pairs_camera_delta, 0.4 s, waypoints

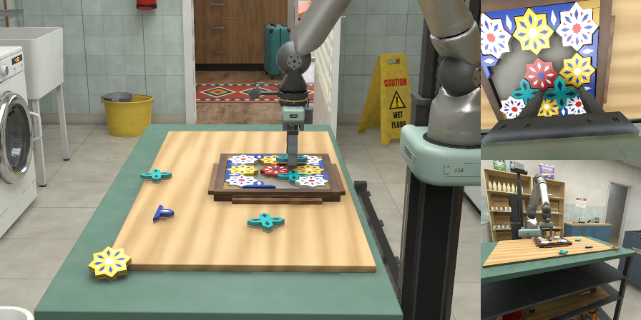R 119 -12 1538, 0 95 31, 3 -31 95, 71. Camera 529, -1 -95 -31

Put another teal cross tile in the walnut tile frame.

position x=+0 y=+7 z=+2 rotation rx=+0.0 ry=-0.2 rz=-0.4 grip=-10
